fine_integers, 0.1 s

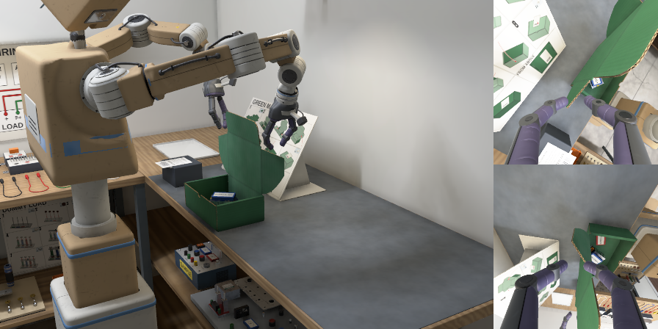R 504 -184 241, 3 38 -93, -99 -9 -7, 24, tips 0 -21 146, 0 20 147. L 474 111 242, 3 -37 -93, -77 -60 21, 24, tips 0 21 146, 0 -20 146. Base. Camera -289 -1464 659, 45 84 -30, 88 -48 -2
50408,-18446,24093,-20853,18862,3328,2440,0,-2087,14603,0,2013,14651,47432,11077,24239,25313,-11868,2726,2412,0,2113,14598,0,-1960,14623,0,0,0

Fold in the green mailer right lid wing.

50165,-18461,22967,-20637,19207,3378,2431,0,-2097,14602,0,2001,14664,47452,11086,24233,25318,-11869,2721,2452,0,2140,14564,0,-1996,14633,7,-6,-1
